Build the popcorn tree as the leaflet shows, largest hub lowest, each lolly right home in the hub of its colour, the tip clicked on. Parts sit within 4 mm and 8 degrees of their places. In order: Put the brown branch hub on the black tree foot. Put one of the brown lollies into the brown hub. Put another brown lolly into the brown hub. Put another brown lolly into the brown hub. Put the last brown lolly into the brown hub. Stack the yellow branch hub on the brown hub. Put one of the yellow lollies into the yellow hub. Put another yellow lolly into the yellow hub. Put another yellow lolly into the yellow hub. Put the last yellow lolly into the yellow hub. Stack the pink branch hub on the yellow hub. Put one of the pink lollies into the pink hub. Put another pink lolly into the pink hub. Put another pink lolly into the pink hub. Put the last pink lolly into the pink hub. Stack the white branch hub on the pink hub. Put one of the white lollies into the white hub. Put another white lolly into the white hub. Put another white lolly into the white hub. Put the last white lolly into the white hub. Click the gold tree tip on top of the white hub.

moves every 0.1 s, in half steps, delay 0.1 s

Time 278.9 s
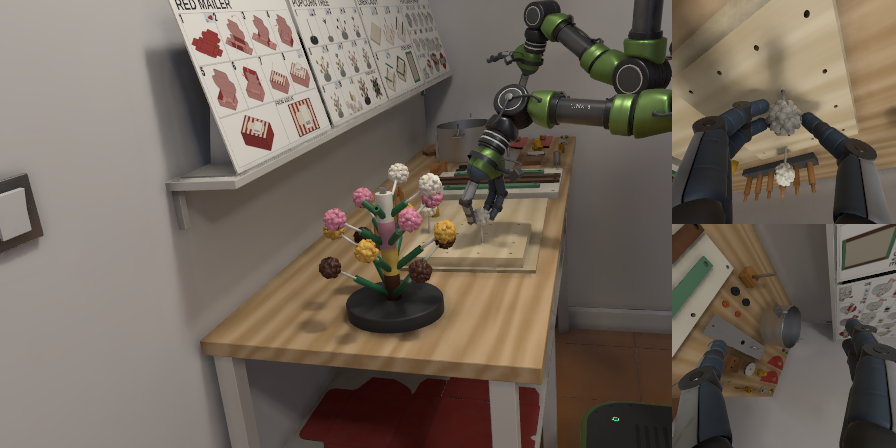C518 R622556741454552572473414544126t500425646i512574647m488574647e683554645 L570608577487598517420500440035t500527646i512476647m488475647e661553528

Lt500498499i500503499m500501499
Lt500495498i500506498m500503499
Lt500492498i500507498
Lm500504499
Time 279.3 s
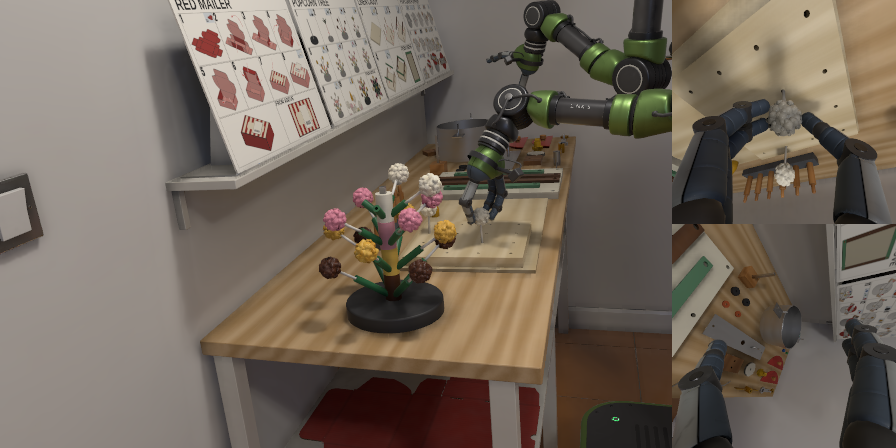C518 R622556741454552572473414544126t500425646i512574647m488574647e683554645 L570608577487598517420500440034t500527645i512476647m488476646e661553528

hold
hold
L502484499t500493499i500507499m500505499
L502468499t500492498i500508498
L502450499m500506499
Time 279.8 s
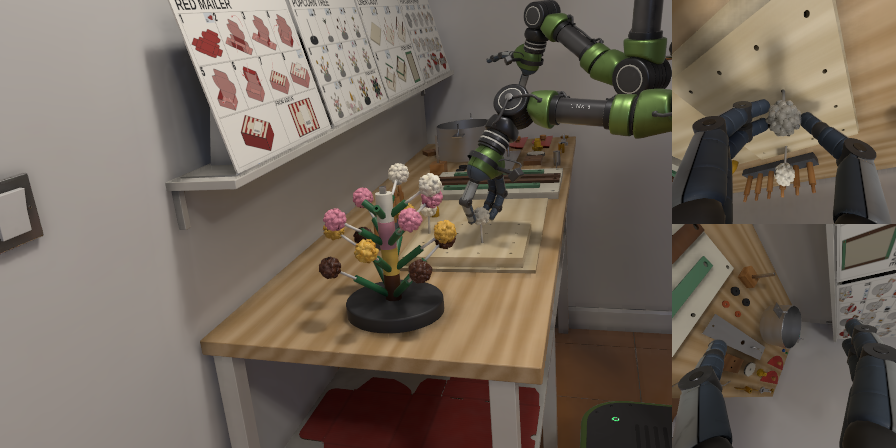C518 R622556741454552572473414544126t500425646i512574647m488574647e683554645 L570608577487598517420500440032t500526645i512476647m488476646e661553528

L502442499
L502444499
L502452499
L501468497
